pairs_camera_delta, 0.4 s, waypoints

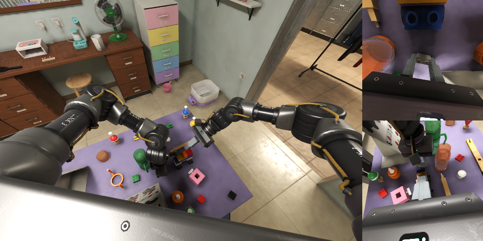R 30 128 670, -70 65 29, -45 -71 54, 0. L -96 258 727, 0 60 80, 21 78 -59, 31. Base. Camera 751, 0 -60 -80

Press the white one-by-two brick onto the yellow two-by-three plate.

R: position x=+0 y=+15 z=+19 rotation rx=+0.3 ry=+0.5 rz=+0.0 grip=+1 | L: position x=+10 y=-36 z=-48 rotation rx=-0.2 ry=+0.5 rz=+0.3 grip=-31 | base forward=+0 left=+0 turn_left=+0.0
